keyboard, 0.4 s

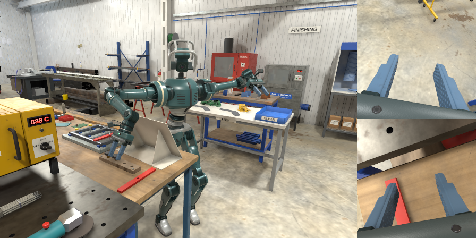R -300 471 958, -34 85 -41, -76 1 65, 51. L 543 223 1368, 32 53 -78, -92 -2 -38, 49. Base. Camera 619, 1 28 96, 100 -2 0

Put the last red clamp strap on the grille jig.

B -8 -19 7.3
